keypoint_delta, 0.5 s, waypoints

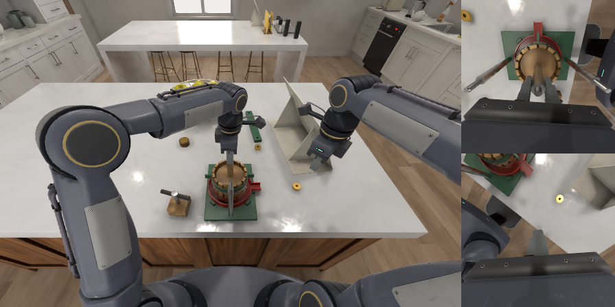R 241 409 331, -1 100 0, 70 1 71, 0. L -2 467 417, 0 100 0, -7 0 -100, 24. Base. Head 0 47. Camera 682, 0 73 68, 100 0 0

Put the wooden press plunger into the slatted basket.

L501558500500500523497500477 B500500500 E500500
